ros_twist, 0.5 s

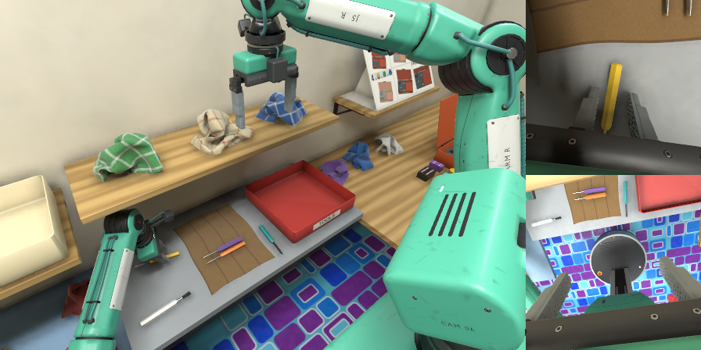R 500 -38 1346, 0 0 -100, 0 -100 0, 110. L 695 206 873, 10 -32 -94, -96 23 -18, 34. Base. Camera 65 281 1605, 64 -46 -61, -59 -81 -1

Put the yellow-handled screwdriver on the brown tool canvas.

right_twist: {linear: {x: 0.000, y: 0.000, z: 0.000}, angular: {x: 0.00, y: 0.00, z: 0.00}}
right_gripper: {position: 0.110}
left_twist: {linear: {x: 0.007, y: 0.006, z: -0.023}, angular: {x: 0.02, y: -0.04, z: 0.00}}
left_gripper: {position: 0.034}
cmd_vel: {linear: {x: 0.000, y: 0.000}, angular: {z: 0.000}}
